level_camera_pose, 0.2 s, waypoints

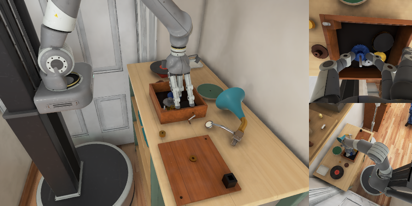R 96 482 701, 1 100 -2, 24 -2 -97, 30, tips 0 -28 176, 30 119 162, 0 25 178, -30 118 163. Base. Camera 550, 0 62 78, 100 -1 0
R524620425501600498524498403030t500500500i500500500m500500500r500500500 B500500500

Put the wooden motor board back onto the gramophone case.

R524613425501600498524498403030i500505495r500506494
